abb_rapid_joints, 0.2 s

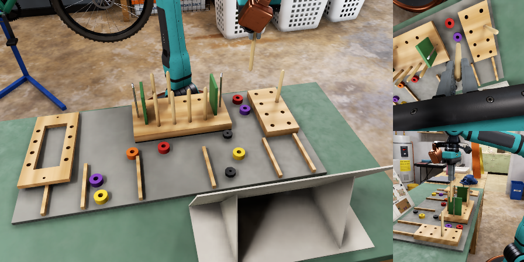R joints -31 -14 92 0 101 31, 435 225 296, 0 1 -100, 0 100 1, 11. Camera 1290 29 749, -72 2 -70, 4 100 -1
MoveAbsJ [-30.9,-13.6,92.2,0.2,100.9,31.0], vmax, fine, tool0;
g_MoveTo 11.1;

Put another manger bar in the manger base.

MoveAbsJ [-20.3,-16.9,91.9,-0.1,104.9,20.4], vmax, fine, tool0;
g_MoveTo 0.1;
